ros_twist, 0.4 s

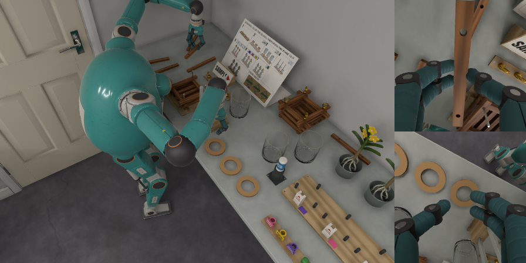R 305 -313 206, -1 -1 -100, -70 71 0, 25, tips 0 -22 146, 12 21 147, -12 20 146. L 426 334 148, 0 1 -100, 65 -76 -1, 12, tips 0 15 144, 12 -13 146, -12 -14 146. Base. Camera -2 -1051 1178, 19 60 -78, 96 -29 1

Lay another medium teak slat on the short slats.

right_twist: {linear: {x: 0.000, y: 0.000, z: 0.000}, angular: {x: 0.00, y: 0.00, z: 0.00}}
right_gripper: {position: 0.025}
right_thumb: {thumb_x: 0.000, thumb_y: 0.000, thumb_z: 0.000}
right_index: {index_x: 0.000, index_y: 0.000, index_z: 0.000}
right_middle: {middle_x: 0.000, middle_y: 0.000, middle_z: 0.000}
left_twist: {linear: {x: -0.087, y: -0.238, z: 0.019}, angular: {x: 0.00, y: -0.01, z: 1.34}}
left_gripper: {position: 0.000}
left_thumb: {thumb_x: 0.000, thumb_y: 0.000, thumb_z: 0.000}
left_index: {index_x: 0.000, index_y: 0.000, index_z: 0.000}
left_middle: {middle_x: 0.000, middle_y: 0.000, middle_z: 0.000}
cmd_vel: {linear: {x: 0.000, y: 0.000}, angular: {z: 0.000}}
